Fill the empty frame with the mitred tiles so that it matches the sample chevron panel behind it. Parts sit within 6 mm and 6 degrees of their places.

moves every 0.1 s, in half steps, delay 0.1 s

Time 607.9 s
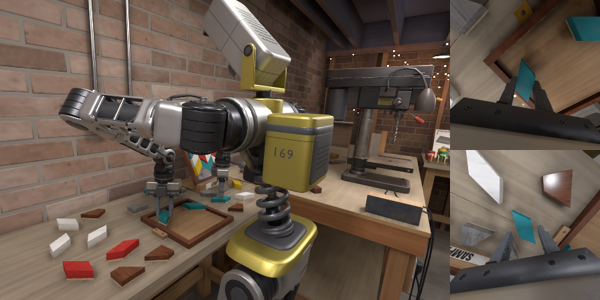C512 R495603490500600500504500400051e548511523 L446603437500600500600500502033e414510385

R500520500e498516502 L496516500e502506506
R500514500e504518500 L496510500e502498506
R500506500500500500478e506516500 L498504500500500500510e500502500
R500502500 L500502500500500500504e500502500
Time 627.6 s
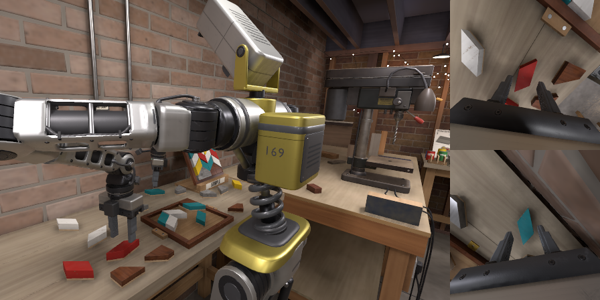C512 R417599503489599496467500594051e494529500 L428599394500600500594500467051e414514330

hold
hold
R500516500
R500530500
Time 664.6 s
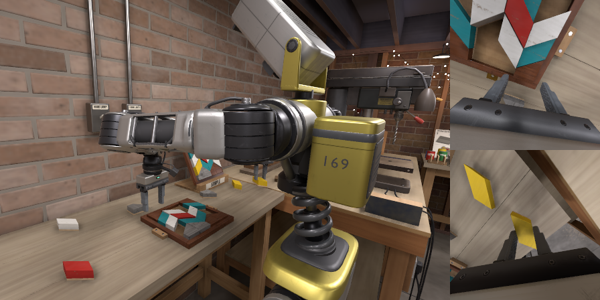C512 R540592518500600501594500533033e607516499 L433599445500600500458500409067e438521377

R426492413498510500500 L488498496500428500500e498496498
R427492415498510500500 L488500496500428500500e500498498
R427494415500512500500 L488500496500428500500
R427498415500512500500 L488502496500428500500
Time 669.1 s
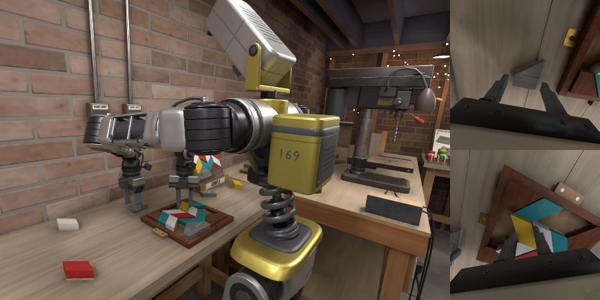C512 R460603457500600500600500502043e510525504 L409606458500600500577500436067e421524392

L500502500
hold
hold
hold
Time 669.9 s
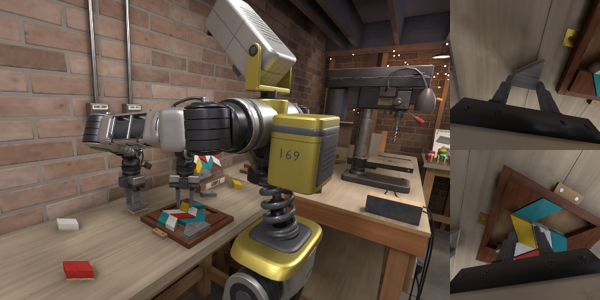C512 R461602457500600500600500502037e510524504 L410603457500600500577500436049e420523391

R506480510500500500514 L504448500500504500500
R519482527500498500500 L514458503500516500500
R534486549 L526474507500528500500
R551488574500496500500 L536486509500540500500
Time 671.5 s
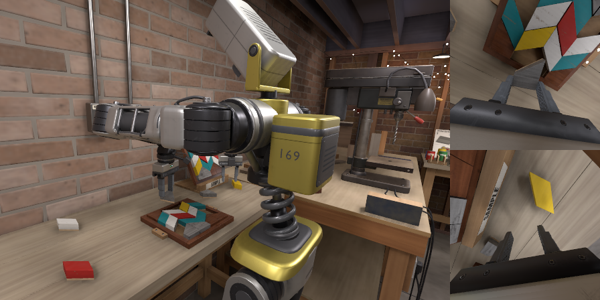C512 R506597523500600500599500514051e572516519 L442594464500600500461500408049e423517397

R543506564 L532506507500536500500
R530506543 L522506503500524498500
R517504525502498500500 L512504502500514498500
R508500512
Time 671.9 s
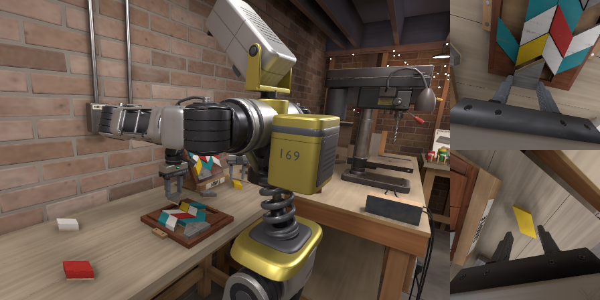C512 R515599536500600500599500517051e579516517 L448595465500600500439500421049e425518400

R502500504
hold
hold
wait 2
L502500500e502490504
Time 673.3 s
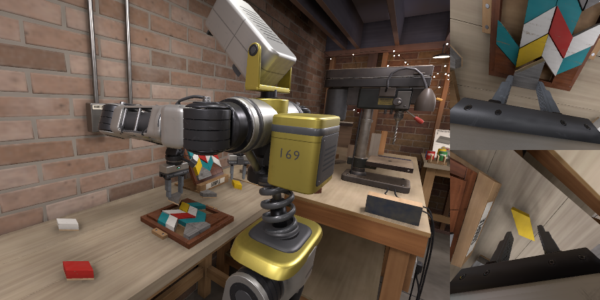C512 R515599536500600500599500517051e578516517 L448596465500600500439500421049e426518401

R500514500500500500500 L500528500
R502514500 L506522498
R500514500 L510514496
R500512500 L508510498
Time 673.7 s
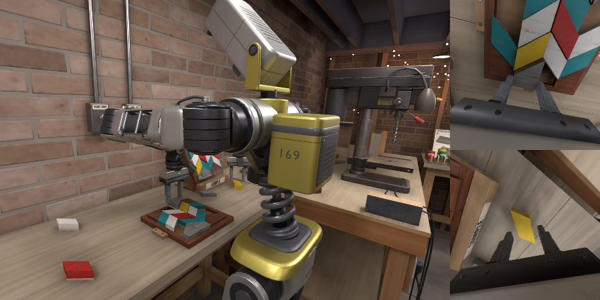C512 R515602536500600500599500517051e577517517 L449601465500600500439500421049e426520401

R500510500 L502510500
R500508500 L500514502
R500506500 L500516502
R500504500 L500512502
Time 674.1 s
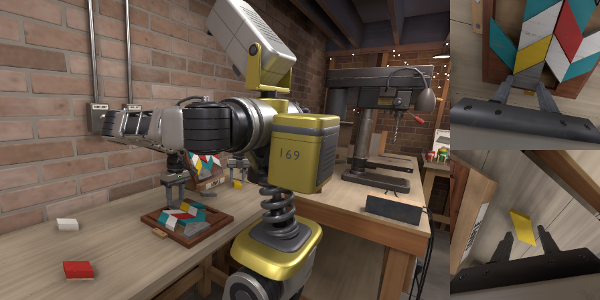C512 R515604536500600500599500517051e577517517 L450604465500600500439500421049e427522402

R500502500500500500478 L498506504500500500510
L500502502500500500504
hold
hold
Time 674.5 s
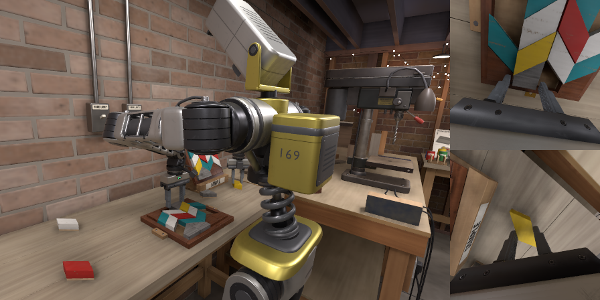C512 R515605536500600500599500517033e577517517 L450605465500600500439500421053e427523402

R500498500 L498498500
R500486500500500500495 L498492500
R500470500 L500484500
R498456496 L498478498
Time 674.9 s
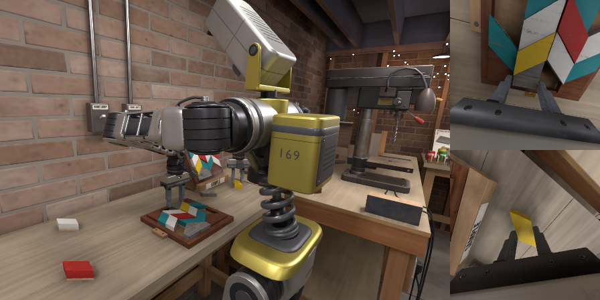C512 R515604536500600500599500517033e577517517 L449604465500600500439500421053e427522402

R494448490 L490474494500498500500
R485458469 L465476483500492500500
R474472443500502500500 L439482470500484500500
R463484417500504500500 L414486457500478500500
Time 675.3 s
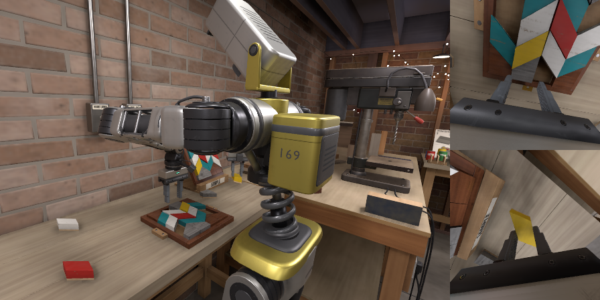C512 R514594533500600500599500517033e580515517 L446599463499600500441500419053e425519399

R454490400500504500500 L398488448500474500500
R450492394500504500500 L390490444500472498500
R450494394498504500500 L388494444500472500500
R452494392498504500500 L388496444500472500500
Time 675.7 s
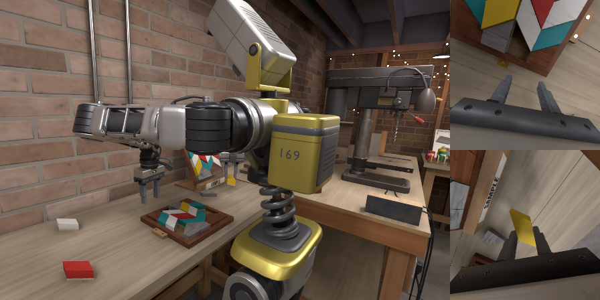C512 R504591512500600501599500514033e573515519 L425596453500600500458500409053e417517385

R452494392500504500500 L388498444500472500500
R452496392500504500500e400488506 L388502444500472500500
R452498394498504500500e396488498 L388506444500472500500
R452500394498506500500e389500488 L388508444500472500500
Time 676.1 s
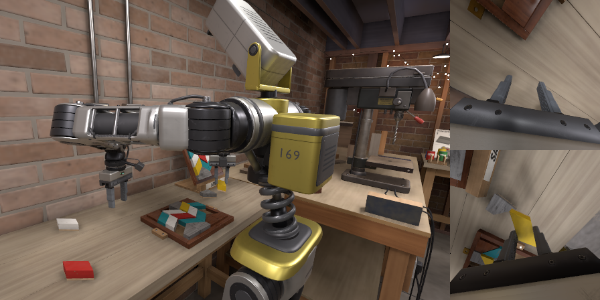C512 R492590486500600501599500511033e548514520 L397596439500600500481500402053e414518372

R452502392e387506478 L392510446498472502500
R450502392500504500500 L406508454500476502500
R450502394500506500500 L426508463500480500500
R452504394 L449506476500486502500
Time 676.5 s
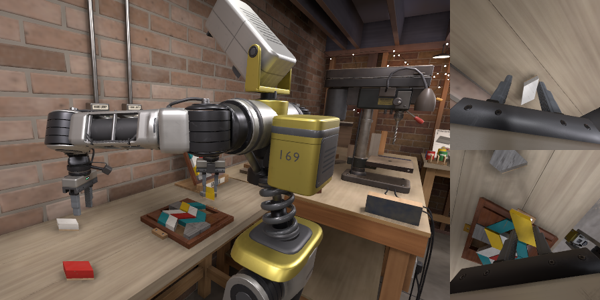C512 R481590462501600501600499507033e523516513 L374598428500600500500500400053e414522371

R452506394498504502500 L471504487500492502500
R452506392498504502500 L486502495
R452508396498504502500e415512421 L496500498
R458508410500504500500e431514425
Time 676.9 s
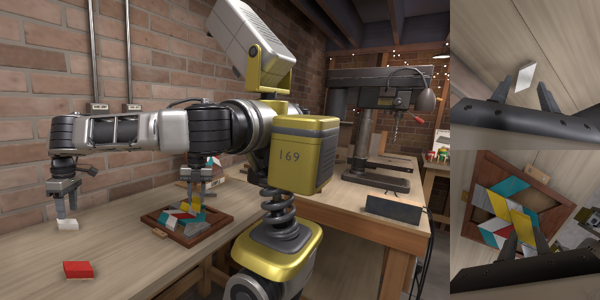C512 R472591441501600500600499504033e506520502 L369599425500600500506500400053e414523373

R467508427e449516436
R478506451498502502500e470510459
R487504473
R494500488
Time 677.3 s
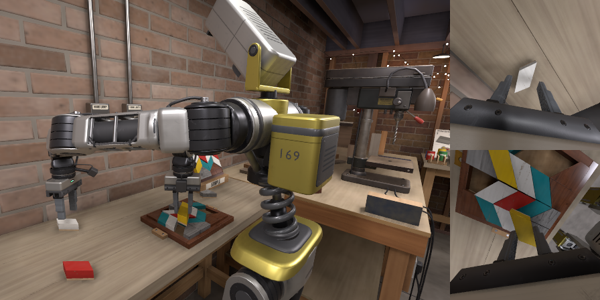C512 R464593425501600500600499502033e494523488 L369599425500600500506500400053e414523373

hold
hold
hold
hold
R502510500 L500506500
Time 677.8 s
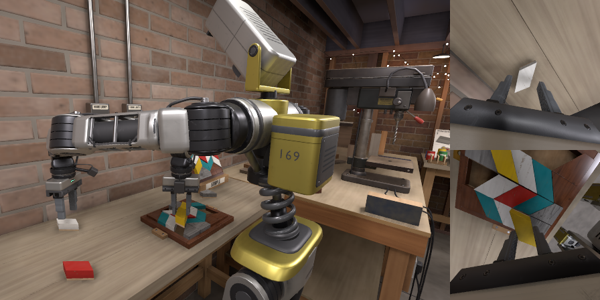C512 R463593423500600499600500502033e494523487 L369599425500600500506500400053e414523373

R500518500 L498512500
R496518498 L498518502
R492518498 L500522502
R496520500502500500500 L500522500
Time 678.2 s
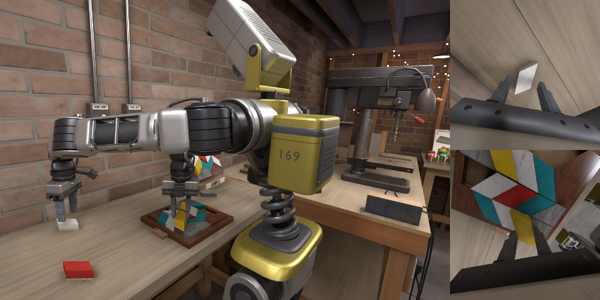C512 R463596423500600499600500502033e494524486 L368602425500600500506500400053e415525374

R502524500 L500520500
R502526500 L500516500
R502528502 L500510500
R502520502 L500506500
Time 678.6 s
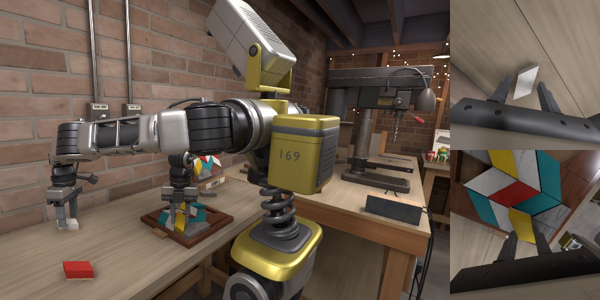C512 R462601422500600500600500502034e493527485 L368606425500600500506500400053e416527375

R502516502500500498510 L500504500498500500476
R504514502500500498503
hold
hold
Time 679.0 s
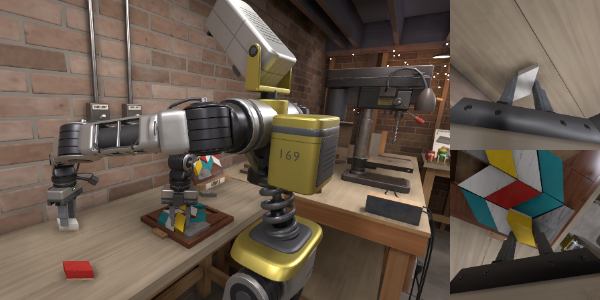C512 R463603423501600500600499502037e493528485 L369606425500600499506499400033e416528376

R500498500 L500498500
R500494500 L500484500502500500495
R500488502 L500468500
R500482504 L502456500
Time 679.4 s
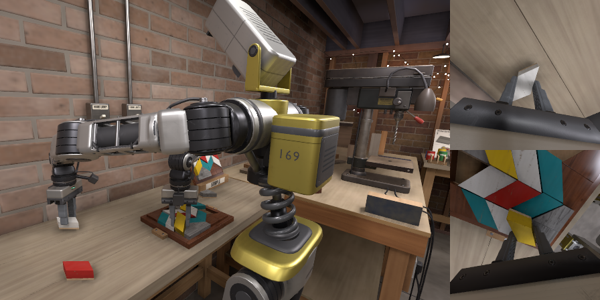C512 R463603423500600500600500502037e493528485 L368604425500600500506500400033e415527375

R502480510500498500530 L510450504
R505482534500490500500 L532458509498498498500
R510486560500484500500 L561472516498496498500e495468472
R516488587500476500500 L587484521500496500500e493470470
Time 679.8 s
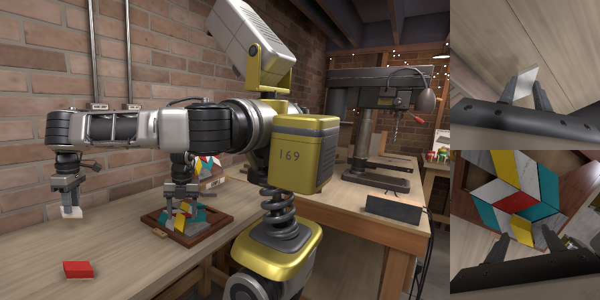C512 R464598430500600500600500508067e497524491 L376594427500600500507500400033e413519369

R518490607500470500500 L603490526500496500500e497474474
R521490613500470500500 L611494528500496498500e498480488
R521494613500470500500 L611494528500496498500
R519498615500470500500 L613494528500494498500
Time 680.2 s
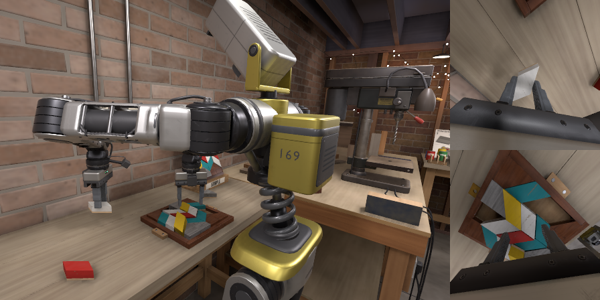C512 R468596451500600500596500528067e508520504 L396592432500600500510500400033e413515366

R519498615500468500500 L613494530500494500500
R519502615500468498500 L613498530500496500500
R521506615502468498500e567488529 L611498528500496498500
R521508613502468500500e563486524 L609498528500494498500
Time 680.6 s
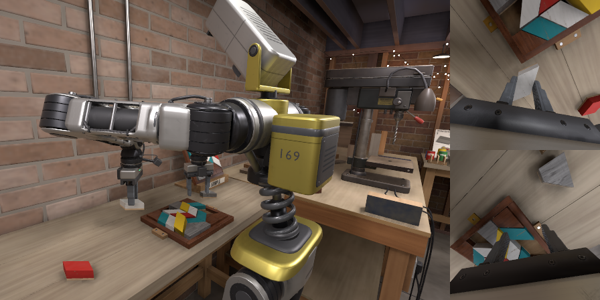C512 R472596477500600499587500550067e526518514 L421592438499600500513500401033e413513370

R518508609500470500500 L611500528
R516508597500474500500 L611502528500496500500
R513508580500478500500 L611504528500494500500
R510506552502484500500 L611506528500494498500
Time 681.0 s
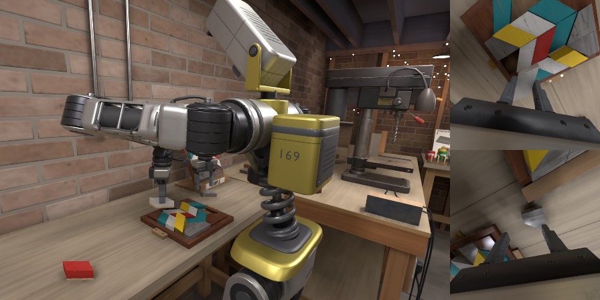C512 R476598501500600499573500568067e541516519 L449592445499600500518500402033e417513385

R505504530502492500500 L611508528500496498500e535508577
R503502514 L611508526500496500500e541506578
L607508526500494500500
L595508524
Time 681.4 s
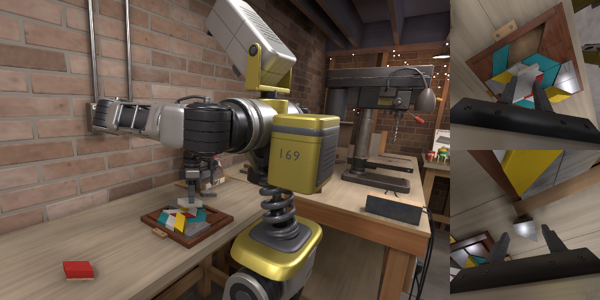C512 R477599506500600500571500571067e542516519 L471593450500600499521499402033e424514398

L577508519502498500500
L551506512502498500500
L528502507
L512500504
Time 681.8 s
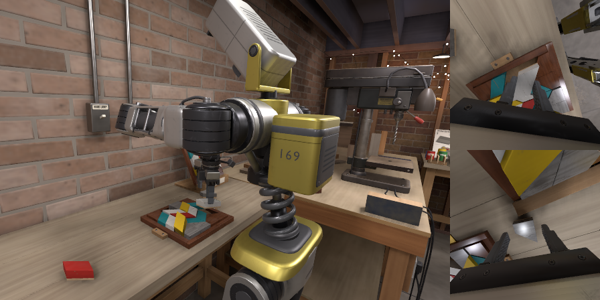C512 R477599505500600500571500571067e542516519 L485595454499600500523500403033e433517409

hold
hold
R498506500 L500512500
R496512500 L498522500
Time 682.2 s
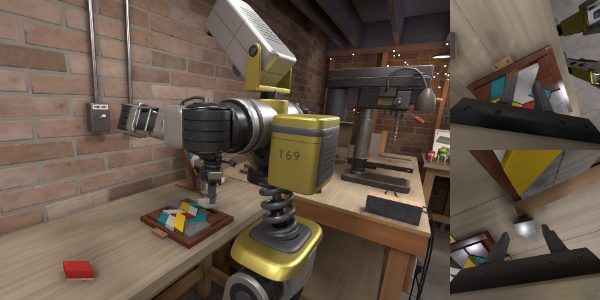C512 R477599505500600500571500571067e542516519 L486595454500600500523500403033e433518410

R496518500 L498524500500498500500
R498522500 L500522500
R500522500 L500518498
R502520500 L500518494
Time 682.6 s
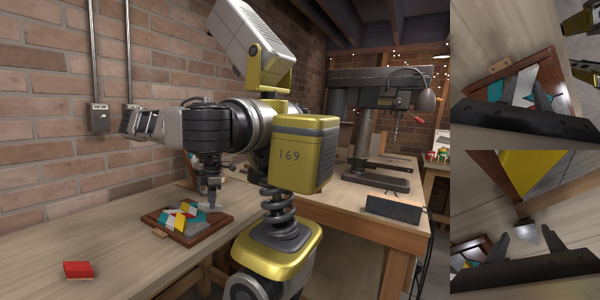C512 R477604505500600500571500571067e540519519 L486600454500600500524500403033e434521411

R500514500 L500524494
R498510500 L500528496
L498522496
R500504500498500500478 L500516494498500500510
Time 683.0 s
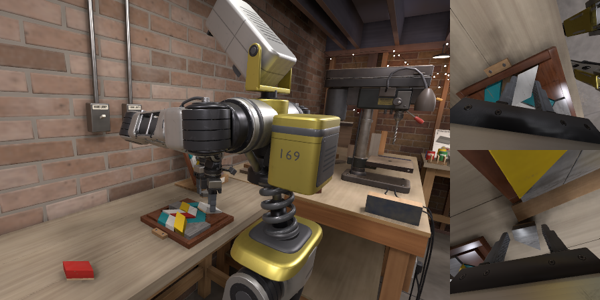C512 R477606505500600500571500571067e540520519 L487603454500600500524500403034e435522411

L500514496498500500503
hold
L500500500
R500498500500500500495 L500498500
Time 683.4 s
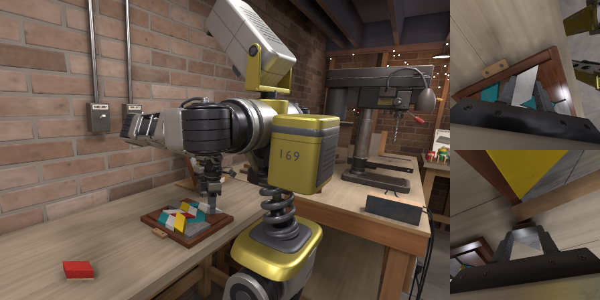C512 R476606505500600500571500571049e540520519 L487605453500600499524499403037e435524411

R500486500 L500492500
R500470500 L500484500
R498456498 L498478498
R496448496 L492474490500500500515
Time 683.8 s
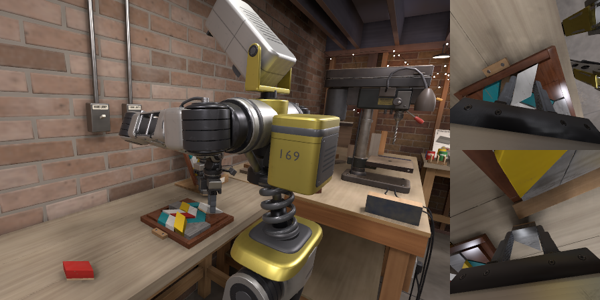C512 R477602505500600500571500571048e541519519 L487603453500600500524500403037e434523411

R489458484500498500500 L475478473500502500500
R479472473 L456484456
R468484459500496500500e462490492 L437488436500504500500
R464490451500496500500e454492490 L425490421500506500500
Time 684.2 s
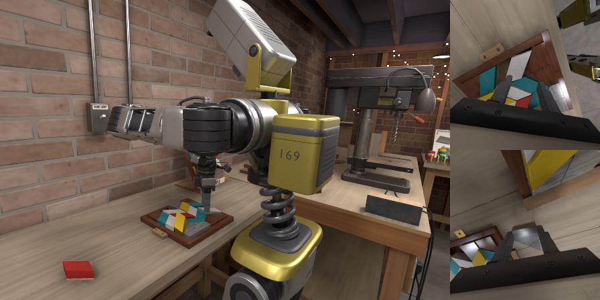C512 R473594501500600500570500572048e540515519 L479598446500600500523500403052e429519405

R462494447500496500500e451498488 L418494413500506500500
R462496447e451502486 L419494415500504500500
R462496447500496500500e449502482 L419494415498504500500
R462496447e449502480 L421496415498504500500
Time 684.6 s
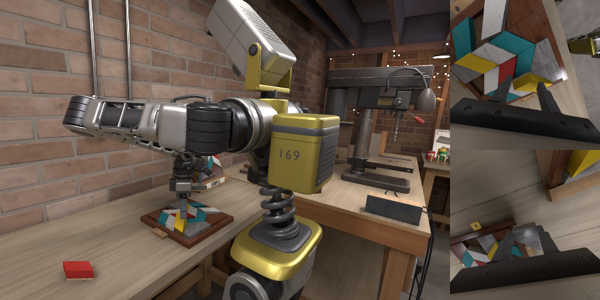C512 R464592488500600500567500574048e526514515 L459596425500600501518500402052e415512376

R462498447500496500500e451500478 L418498413498504500500
R460500448500496500500 L414508405496504500500
R460500448500496502500 L418506413498506500500
R462502447500496502500 L421504415e523512373
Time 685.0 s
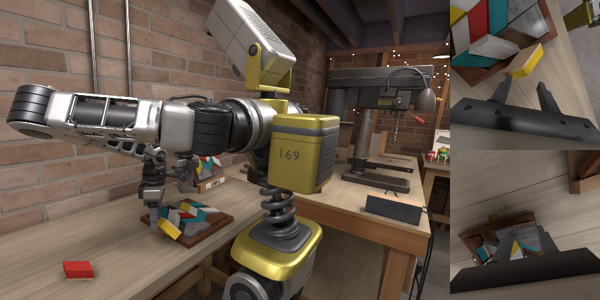C512 R456592478500600500565500576048e518515510 L444596408501600501515501401052e413510354

R464504447500496500500 L421504415498504502500e533518373
R462504447500496500500 L418506413498506500500e543522382
R460504448500496502500 L416508413
R464508449500496500500 L421510417498504502500
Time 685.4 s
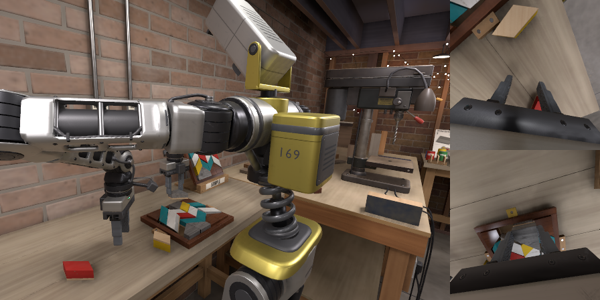C512 R447593465500600500563500578048e505517501 L424598387501600500511500401052e423514321

R468508457 L431506429500506502500
R475510465500498500500 L446506440
R481506477 L462504461
R489502486 L477502479
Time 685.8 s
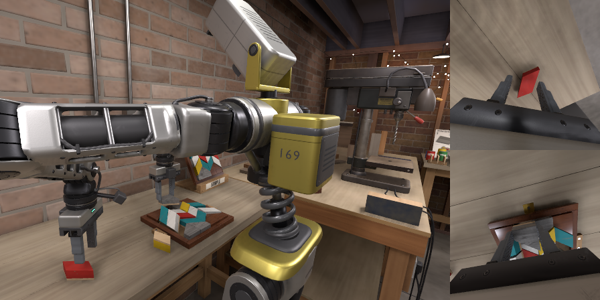C512 R441595457500600500561500579048e499519495 L412599374500600500509500400052e429515311

L490502490
hold
R500500500 L500500500
hold
L500500502500502500500
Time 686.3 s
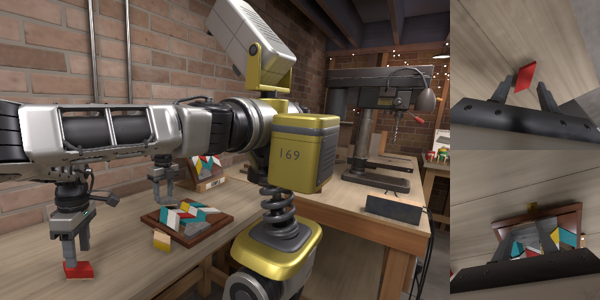C512 R440595456500600500561500579048e498519493 L410599373500600500509500400052e431515310

L500500500
L500506500
L500516500
L498524500
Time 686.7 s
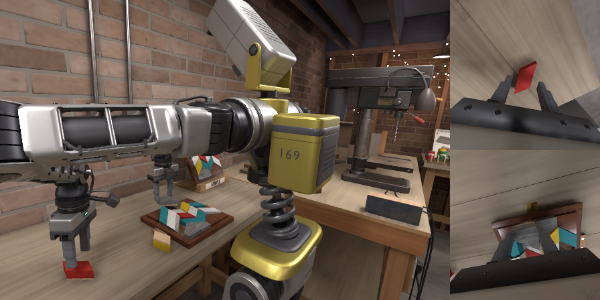C512 R440595456500600500561500579048e498519493 L410601373500600500508500400052e430516310

L498526500500502500500
L500520500
L500512500500500500500
L500506500500500500477
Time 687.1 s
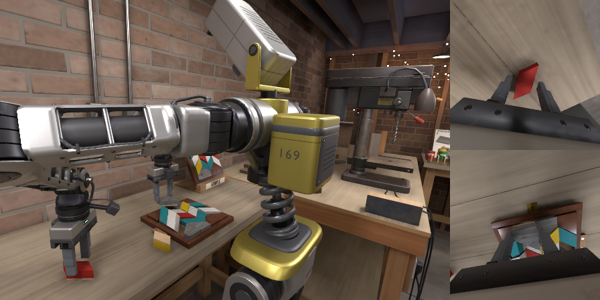C512 R440595456500600500561500579048e498519493 L410605373500600500507500400052e429516312

hold
hold
hold
R500496500 L500488500
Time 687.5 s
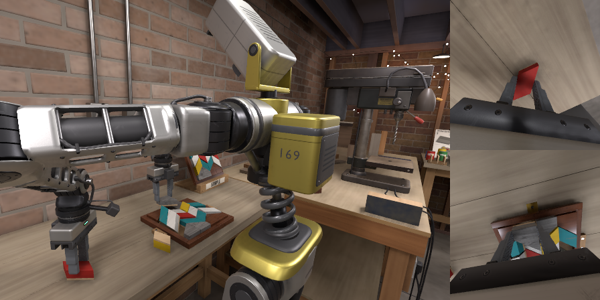C512 R440595456500600500561500579048e498519493 L410605373500600500507500400033e429516312

R500488500 L500466500500500500495
R502478502 L502442502
R504472504 L504426506
R517472513 L513430518500498500500
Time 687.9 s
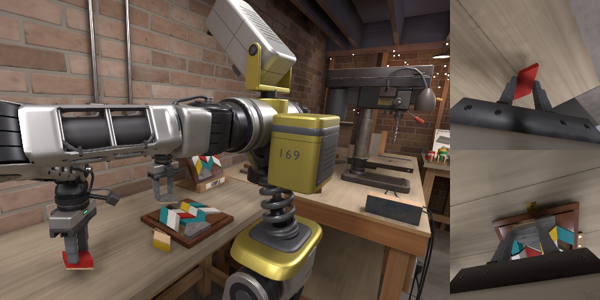C512 R441591456500600500561500579048e499517494 L410594373500600500507500400033e432515308

R537476531 L530450539
R558482550 L549470562498496500500
R577486565 L561484582498496500500
R587488573 L570490591500496500500
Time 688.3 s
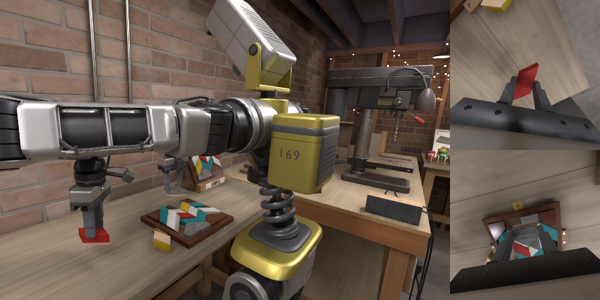C512 R450587464500600500561500579048e506514502 L418586383500600499509499400033e429514312

R591490574 L574492593502494498500e448484598
R591492574 L574494593502494498500
R591496574 L572496593502496500500
R591500574e607490532 L574498593500496500500
